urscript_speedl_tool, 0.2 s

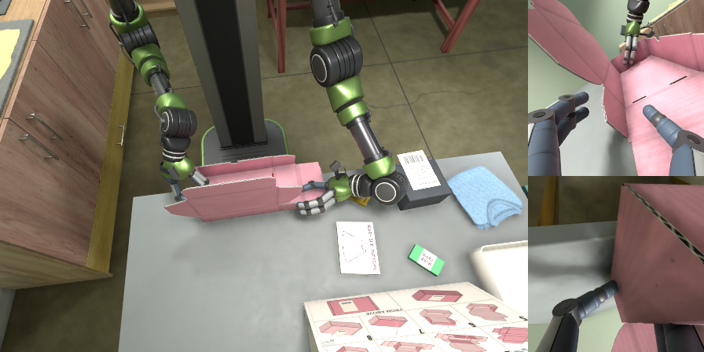R -230 790 326, 39 72 -58, 92 -26 30, 3, tips 0 -5 140, 12 16 143, -12 15 147. L 64 770 320, -96 15 -22, -9 61 79, 74, tips 0 46 145, 12 -45 147, -12 -45 147. Base. Camera 819, -4 89 46, 100 5 0

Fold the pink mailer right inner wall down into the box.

speedl(in_tool([0.000, 0.000, 0.000, 0.00, 0.00, 0.00]), a=5) # right
rq_move(255) # right
set_thumb([0.000, 0.000, 0.000]) # right
set_index([0.000, 0.000, 0.000]) # right
set_middle([0.000, 0.000, 0.000]) # right
speedl(in_tool([0.003, -0.001, 0.031, -0.01, -0.01, -0.01]), a=5) # left
rq_move(103) # left
set_thumb([0.000, 0.000, 0.000]) # left
set_index([0.000, 0.000, 0.000]) # left
set_middle([0.000, 0.000, 0.000]) # left
set_base([0.000, 0.000, 0.00])
